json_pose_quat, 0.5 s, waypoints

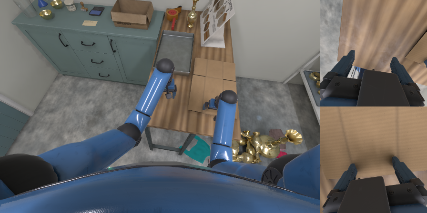R 496 -319 23, 25 -4 -97, -15 -99 0, 94. L 531 -23 117, 0 0 -100, 0 -100 0, 94. Base. Head 0 62. Camera 95 0 806, 47 0 -88, 0 -100 0
{"right": {"position": [0.496, -0.319, 0.023], "rotation": [0.010, 0.989, -0.076, 0.129], "gripper": 0.094}, "left": {"position": [0.531, -0.023, 0.117], "rotation": [0.000, -1.000, 0.000, 0.000], "gripper": 0.094}, "base": [0.000, 0.000, 0.000], "head": [-0.001, 1.081]}

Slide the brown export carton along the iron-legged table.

{"right": {"position": [0.416, -0.304, 0.021], "rotation": [0.007, 0.989, -0.077, 0.124]}}
